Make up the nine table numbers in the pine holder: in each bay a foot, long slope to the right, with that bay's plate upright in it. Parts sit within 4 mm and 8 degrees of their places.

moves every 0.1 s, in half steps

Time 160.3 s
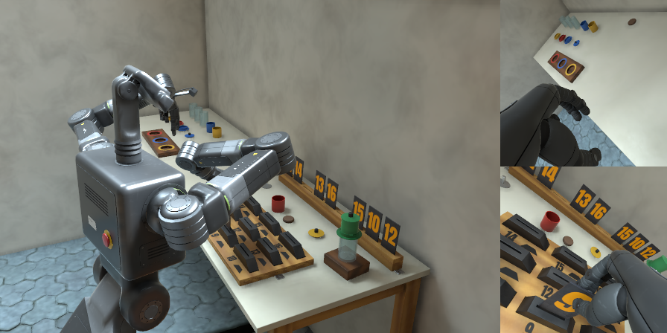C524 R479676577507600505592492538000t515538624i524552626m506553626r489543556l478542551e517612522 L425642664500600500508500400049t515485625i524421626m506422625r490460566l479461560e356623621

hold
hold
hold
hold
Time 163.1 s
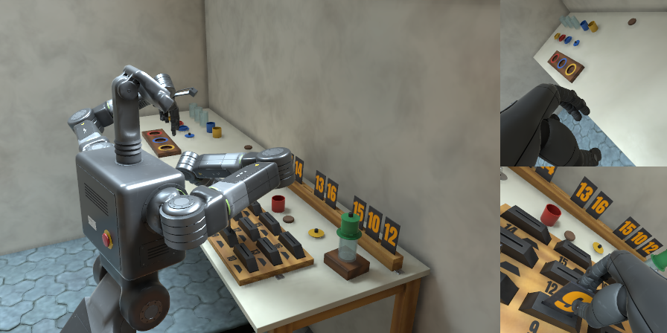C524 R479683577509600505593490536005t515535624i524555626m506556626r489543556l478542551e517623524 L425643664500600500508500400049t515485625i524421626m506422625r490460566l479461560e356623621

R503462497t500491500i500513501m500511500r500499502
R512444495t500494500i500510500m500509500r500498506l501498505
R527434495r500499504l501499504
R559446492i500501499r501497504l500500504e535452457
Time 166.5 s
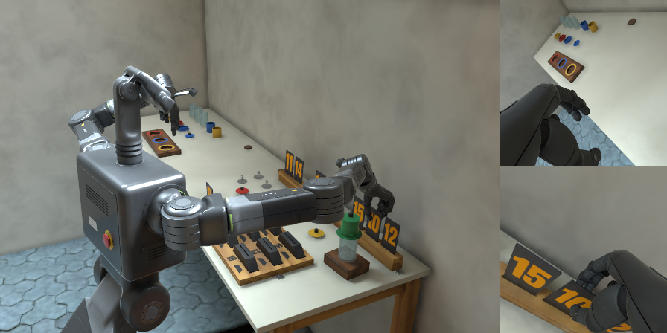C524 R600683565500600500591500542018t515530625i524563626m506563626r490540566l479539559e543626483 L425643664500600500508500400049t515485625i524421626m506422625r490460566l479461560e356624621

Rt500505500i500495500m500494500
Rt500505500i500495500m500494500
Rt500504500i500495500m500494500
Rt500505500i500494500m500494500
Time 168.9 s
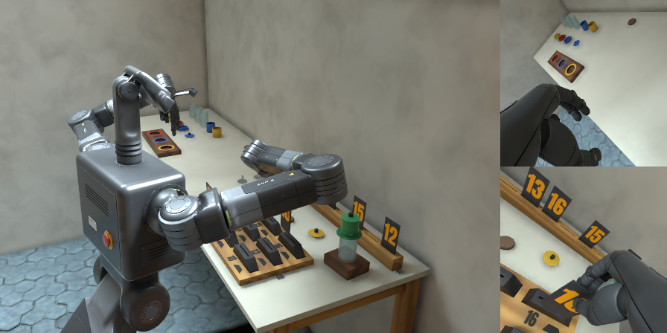C524 R525669558503600502591496542000t515539624i524553625m506553625r490542557l478541551e542610478 L426643664500600500508500400049t515485625i524421626m506422625r490460566l479461560e356624621

R390498452
R392498450499500498500
R395504451e477476554
R399510452500500500500e465456561
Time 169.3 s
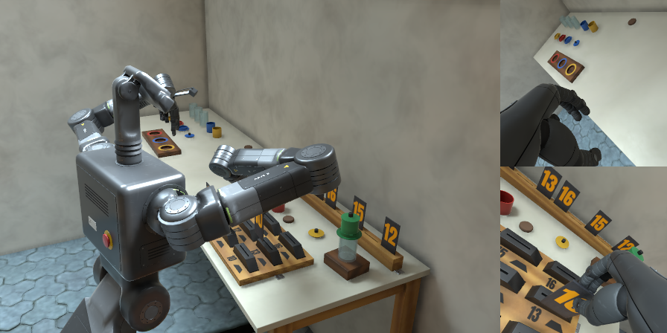C524 R504669548505600502591495541000t515539624i524553625m506553625r490543556l478542551e539607486 L425642664500600500508500400049t515485625i524421626m506422625r490460566l479461560e356624621

R419520461e460448558
R451528473e467464544
R478528487
R495516494
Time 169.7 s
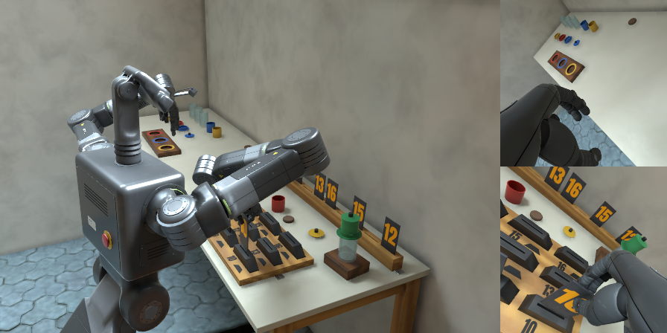C524 R494675544505600502591495541000t515539624i524553625m506553625r490543556l478542551e533600495 L425643664500600500508500400049t515485625i524421626m506422625r490460566l479461560e356624621

hold
R502498499
hold
hold
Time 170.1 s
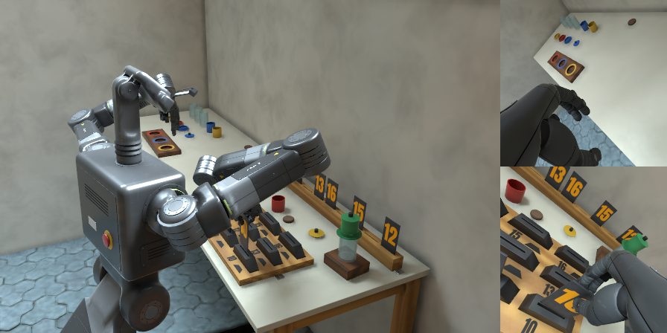C524 R495675544505600502591495541000t515539624i524553625m506553625r490543556l478542551e533601495 L425642664500600500508500400049t515485625i524421626m506422625r490460566l479461560e356624621

hold
R500504497499496498500
R500510497497492497500
R499514498497494497500
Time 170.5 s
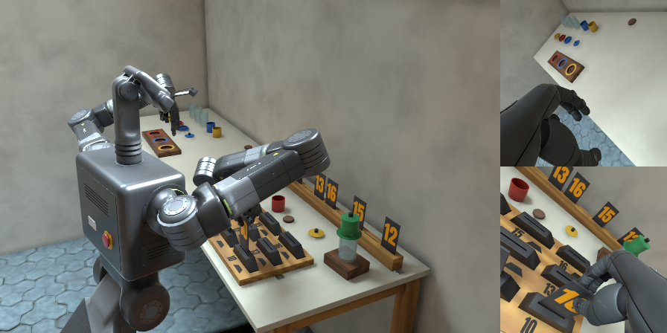C524 R495676544505600501590495544000t515539624i524553625m506553625r490543556l478542551e533601495 L425642664500600500508500400049t515485625i524421626m506422625r490460566l479461560e356624621

R499512498
R500514497
R500516497
R502518499
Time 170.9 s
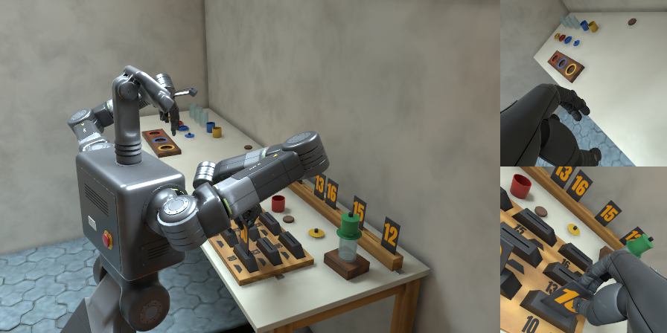C524 R494679544506600501589494545000t515539624i524553625m506553625r490543556l478542551e533603497 L425643664500600500508500400049t515485625i524421626m506422625r490460566l479461560e356624621

R502518499
R500518497
R500516497
hold
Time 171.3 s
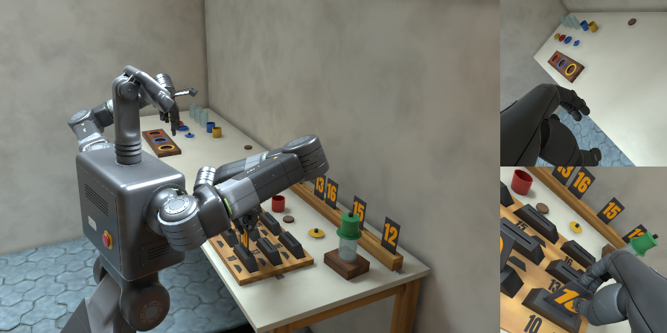C524 R495683544506600501589494544000t515539624i524553625m506553625r490543556l478542551e533606498 L425642664500600500508500400049t515485625i524421626m506422625r490460566l479461560e356624621

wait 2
R500500497t500504499i499498500m500498499
Rt500501500i500499500m500499500
Rt500499500i500501500m500501500
Rt500498500i500502500m500502500
Rt500498500i500503500m500503500
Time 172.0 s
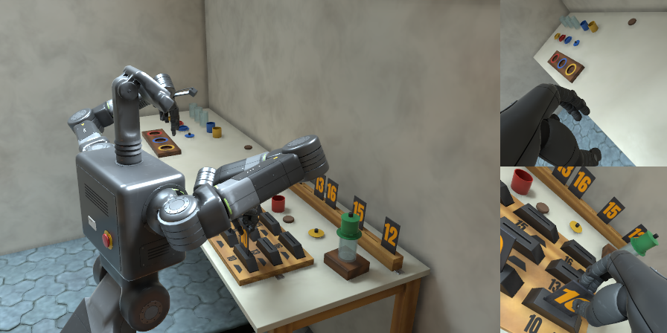C524 R495683543506600501589494544002t515537624i524555625m506554626r490543556l478542551e533606499 L425643664500600500508500400049t515485625i524421626m506422625r490460566l479461560e356624621

R502494499t500497500i500503500m500503500
R502480499t500492500i500509500m500510500r500500503l500499503
R502460499i500509500m500510500r500499504
R510440499r500498507l501498506
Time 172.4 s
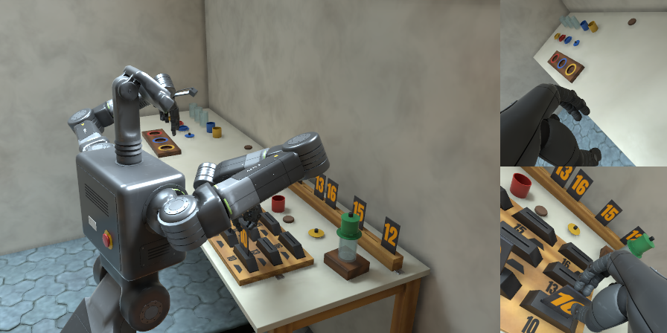C524 R495678544506600501589494545019t515530624i524563625m506564625r490542559l478541553e533604497 L425643664500600500508500400049t515485625i524421626m506422625r490460566l479461560e356624621

R525428502m500503500l501499504
R557430509r500500504l500500503
R587442513498502501500r500500502l500500502
R606454517500502503500r500500502
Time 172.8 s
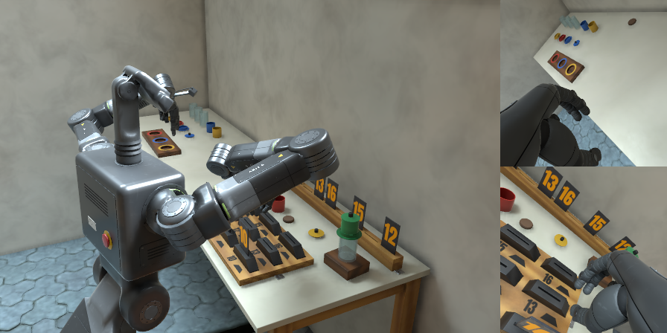C524 R505667546506600500590494544021t515529624i524565625m506565625r490541564l478540557e536597483 L425642664500600500508500400049t515485625i524421626m506422625r490460566l479461560e356624621

R612460517
R612466515l501500501
R611468513500500500500r500500501
R614470510e507506449
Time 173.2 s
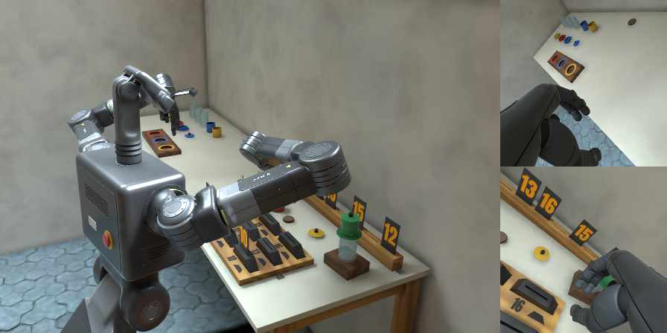C524 R530659550504600500590496544021t515529624i524565625m506565625r490541566l479540559e540599469 L425642664500600500508500400049t515485625i524421626m506422625r490460566l479461560e356624621

R616472506501502502500l500499501
R616476503501502502500
R615480499
R617482495501500502500
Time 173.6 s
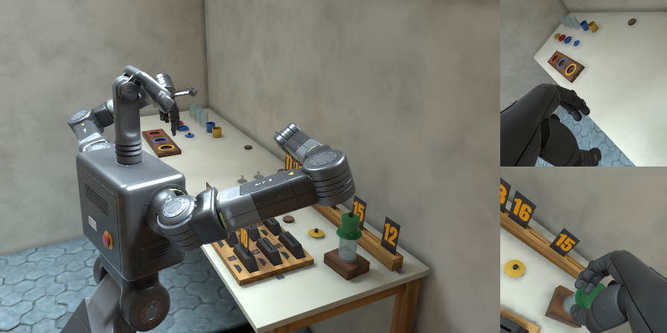C524 R551655551503600500590497543021t515529624i524565625m506565625r490541566l478539560e541601461 L425642664500600500508500400049t515485625i524421626m506422625r490460566l479461560e356624621

R615486493
R615492493500500500500
R618500491500502500500
R616510491
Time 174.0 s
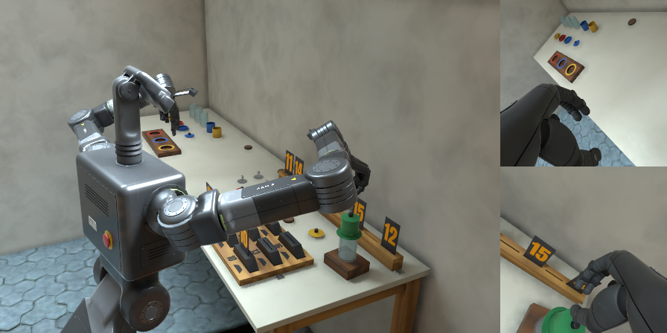C524 R578654549501600500591499542021t515529624i524565625m506565625r490541566l478539560e542605460 L425643664500600500508500400049t515485625i524421626m506422625r490460566l479461560e356624621

R613522490501502502500
R607536490e508524528
R603550491500500500500
R593564492500500500500
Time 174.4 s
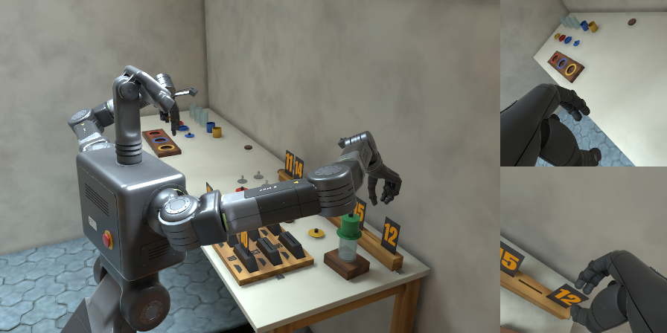C524 R599662548500600499591500542021t515529624i524565625m506565625r490541566l478539560e544610464 L426642664500600500508500400049t515485625i524421626m506422625r490460566l479461560e356624621

R581576494
R554582496
R524582498
R506570498
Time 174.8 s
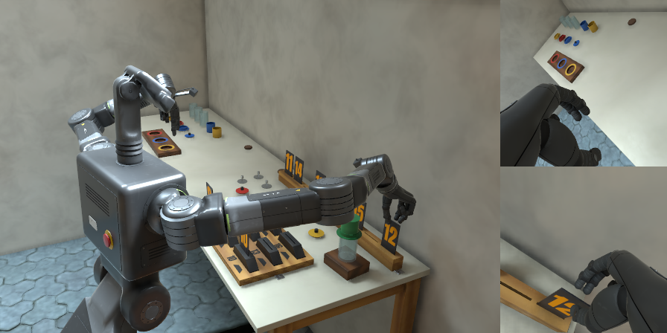C524 R609678547500600499591501542021t515529624i524565625m506565625r490541566l478539560e545620470 L426643664500600500508500400049t515485625i524421626m506422625r490460566l479461560e356624621

R499550498
R497528500
hold
hold
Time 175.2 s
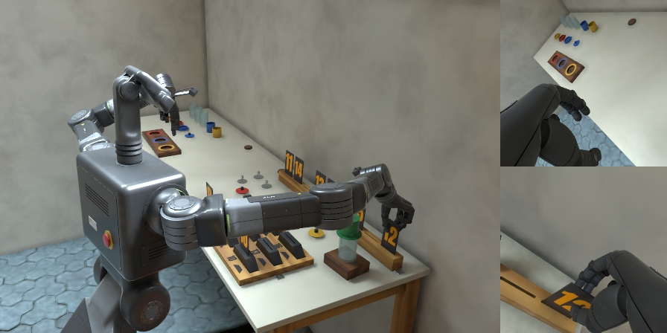C524 R609683547500600500591500542021t515529624i524565625m506565625r490541566l478539560e545623471 L426642664500600500508500400049t515485625i524421626m506422625r490460566l479461560e356624621

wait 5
Rt500505500i500495500m500495500
hold
Ri500495500m500495500
Rt500504500i500495500m500494500
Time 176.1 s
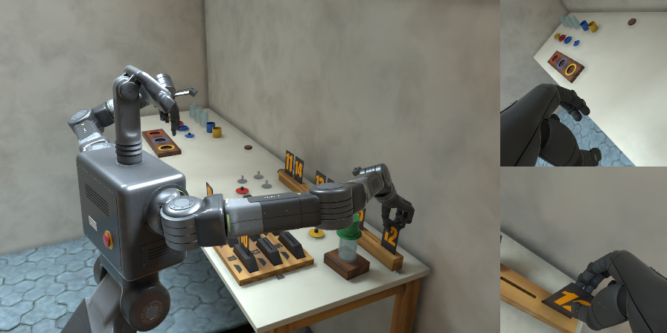C524 R609683547500600500591500542013t515533624i524561625m506561626r490541566l478539560e545623471 L426643664500600500508500400049t515485625i524421626m506422625r490460566l479461560e356624621

Rt500504500i500495500m500495500
Rt500504500i500495500m500494500
Rt500504500i500494500m500494500
Rt500504500i500495500m500495500
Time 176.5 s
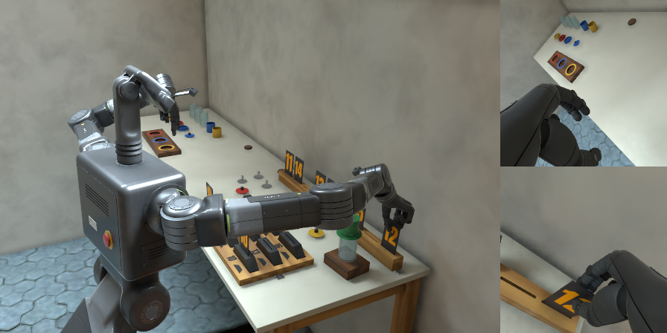C524 R609683547500600500591500542002t515537624i524555626m506554626r490541566l478539560e545623471 L426643664500600500508500400049t515485625i524421626m506422625r490460566l479461560e356624621

Rt500502500m500499499
Rt500504498i499499499m500498498
R499498498t501509496i499497498m500496497r500500497l501501498
Rt501509497l501501497
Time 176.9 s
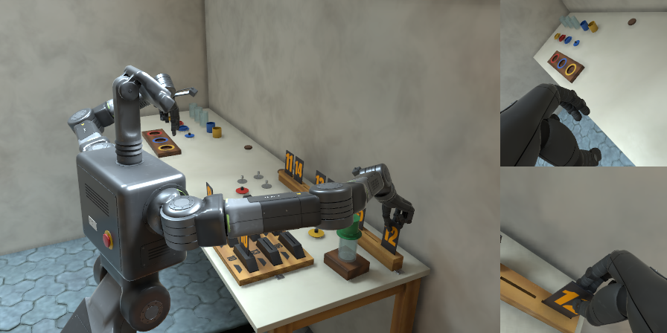C524 R609683547500600500591500542000t515538624i524553626m506553625r490541566l478539560e545623471 L426643664500600500508500400049t515485625i524421626m506422625r490460566l479461560e356624621

R499488498r500500497
R500470497i499496499r500500497l501500497
R494450502
R483436511r500500497l500500498
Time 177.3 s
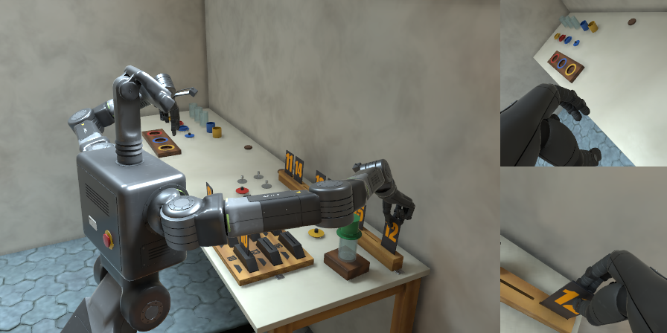C524 R609679548500600500591500542000t515539624i524553626m507553625r490541561l479539555e545621470 L426642664500600500508500400049t515485625i524421626m506422625r490460566l479461560e356624621

R462438532r500500497l500500498
R437454556
R419476574r500501497l500501498
R411488581500500497500
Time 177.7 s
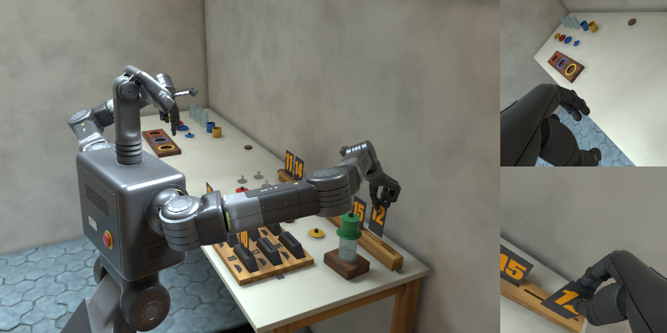C524 R600670556500600500591500542000t515539624i524553626m507553625r490540559l479540554e544615475 L426642664500600500508500400049t515485625i524421626m506422625r490460566l479461560e356624621

R412496578
R410496577r500501498l500501499e483482557
R408498574
R402498570502500499500
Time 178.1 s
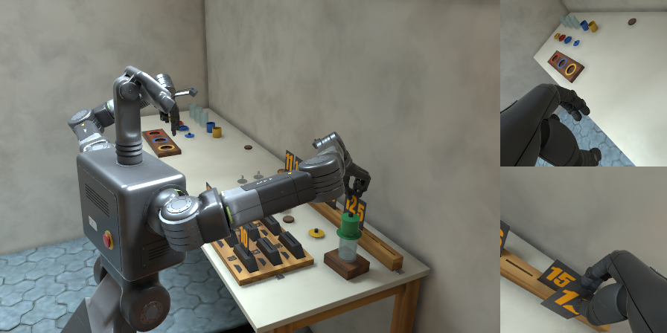C524 R579669574501600500591499542000t515539624i524553626m507553625r490542556l478541552e540612486 L426643664500600500508500400049t515485625i524421626m506422625r490460566l479461560e356624621

R400498559
R395496550
R390498541
R385498532502498499500
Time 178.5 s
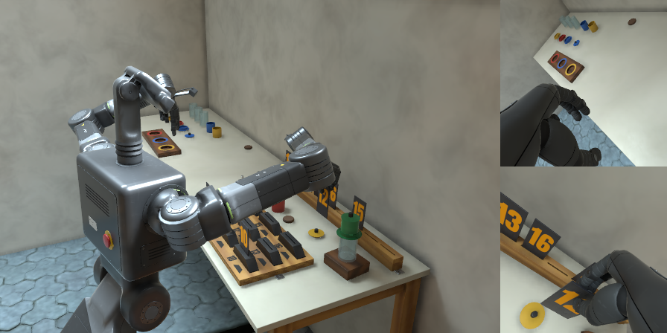C524 R558669586502600501591498542000t515539624i524553626m507553625r490542556l478541551e536610495 L425643664500600500508500400049t515485625i524421626m506422625r490460566l479461560e356624621

R383498523
R381498512502500499500
R379498503
R381498493
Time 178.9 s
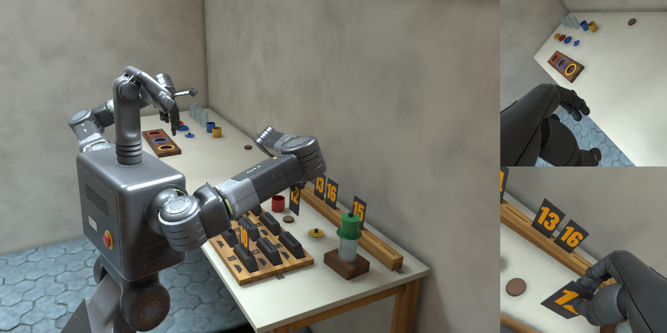C524 R534669589504600502591496542000t515539624i524553626m507553625r490542556l478541551e532607502 L425643664500600500508500400049t515485625i524421626m506422625r490460566l479461560e356624621

R379498490500500500500
R382498488
R383502489
R387508488500500500500
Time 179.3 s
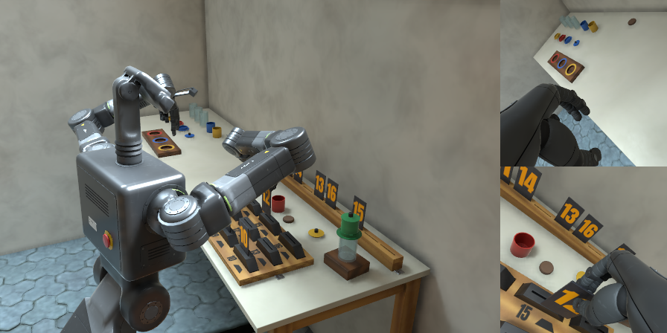C524 R510669588504600502591495542000t515539624i524553626m507553625r490542556l478541551e526604509 L425643664500600500508500400049t515485625i524421626m506422625r490460566l479461560e356624621

R410518490
R444528493
R476526494500498500500
R493516495
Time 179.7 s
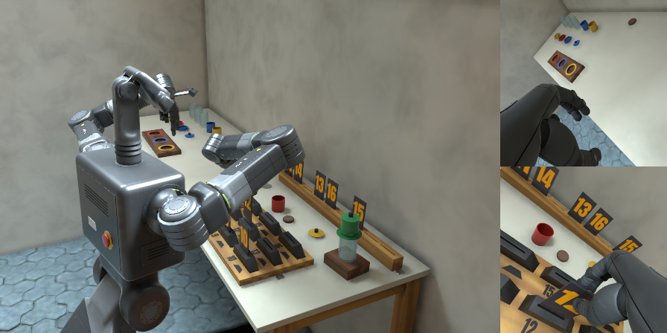C524 R497674586505600502591495542000t515539624i524553626m507553625r490542556l478541551e521606516 L425643664500600500508500400049t515485625i524421626m506422625r490460566l479461560e356624621

R500502497500500500500
hold
hold
R500502497502500499500
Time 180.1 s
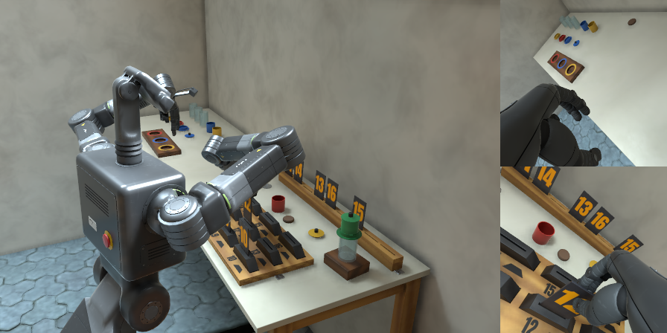C524 R497675586505600502591495542000t515539624i524553626m507553625r490542556l478541551e521606516 L426642664500600500508500400049t515485625i524421626m506422625r490460566l479461560e357624621

R502508496505500496500
R503512495
R502510496
R500512497
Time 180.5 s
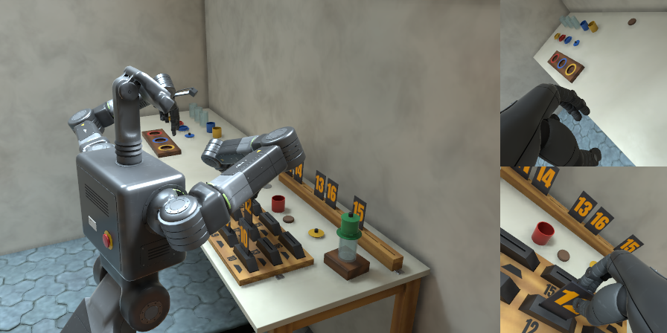C524 R497677586506600504591493542000t515539624i524553626m507553625r490542556l478541551e521607516 L425643664500600500508500400049t515485625i524421626m506422625r490460566l479461560e356624621

R499516496
R500518497
R500518497
R500516497
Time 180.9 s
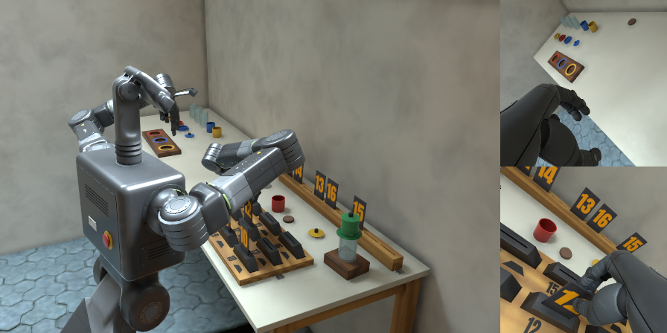C524 R497680586506600504590493542000t515539624i524553626m507553625r490542556l478541551e521609517 L425643664500600500508500400049t515485625i524421626m506422625r490460566l479461560e356624621

R500514497
R500508497
hold
hold
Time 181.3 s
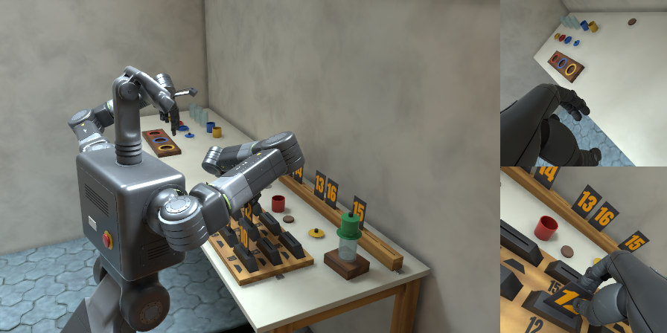C524 R497683586506600504591493542000t515539624i524553626m507553625r490542556l478541551e521610517 L425643664500600500508500400049t515485625i524421626m506422625r490460566l479461560e356624621

R500500497501502502500t501504499i499498500m500498500
Rt499500500i500499500m500499500
Rt500499500i500501500m500501500
Rt500498500i500502500m500502500
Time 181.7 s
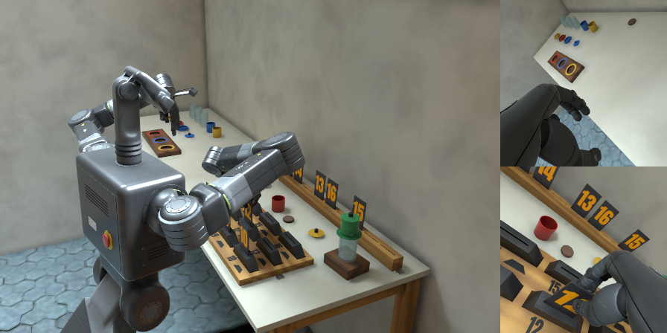C524 R497683586506600504591493541001t515537624i524553626m507554625r490542556l478541551e521610517 L425643664500600500508500400049t515485625i524421626m506422625r490460566l479461560e356624621

R500498497t500498500i500503500m500503500
R499494498t500497500i500503500m500503500
R499482498499498498500t500492500i500511500m500509500r500500503l500499502
R500470497m500509500r500499504l501497503
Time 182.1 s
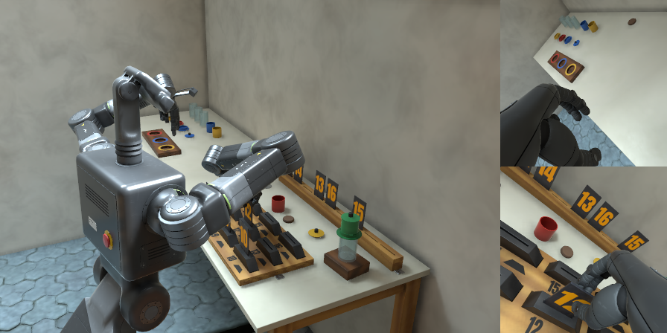C524 R497681586506600503591493542013t515532624i524560626m507560625r490542557l478541552e521610517 L425643664500600500508500400049t515485625i524421626m506422625r490460566l479461560e356624621

R500452497r500498508l501498505
R500440497l500500504
R499442498l500500503
R500456497r500500502
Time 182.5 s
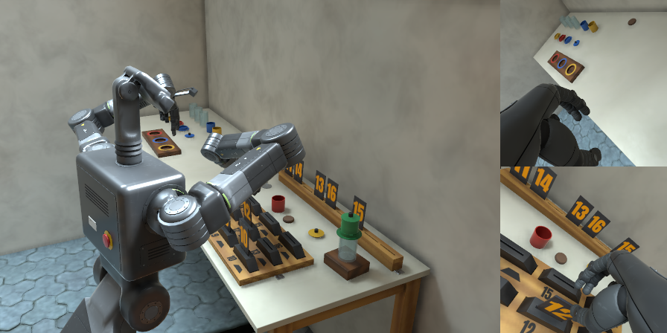C524 R497671586506600504591493542021t515529624i524566626m507565625r490540564l478539557e521604515 L425642664500600500508500400049t515485625i524421626m506422625r490460566l479461560e356624621

R500476497r500500502l501500502
R500490497
hold
Rl500500501
hold
B500502499
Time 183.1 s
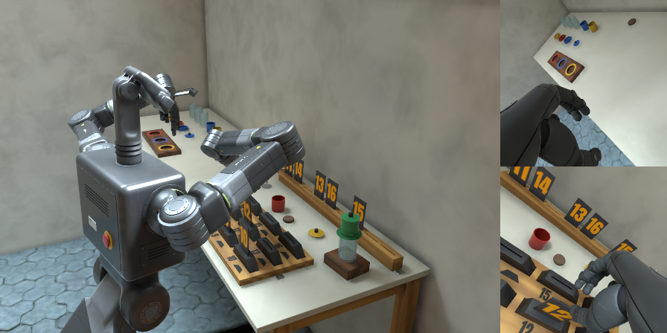C524 R497669586506600503591493542022t515528624i524566626m507565625r490540566l479539559e521603514 L425643664500600500508500400049t515485625i524421626m506422625r490460566l479461560e356624621

B501507495
B503514490
B505521484
B507529479
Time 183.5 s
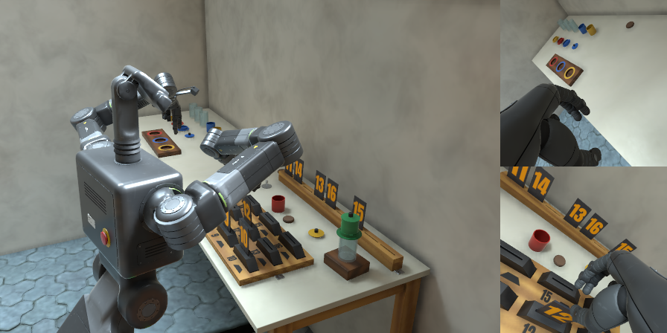C524 R497669588506600504591493540022t515528624i524566626m507565625r490540566l479539559e518603517 L427642667500600500506500400049t515485625i524421626m506422625r490460566l479461560e357624628

B509535474
B510541470
B511546466
B513550463
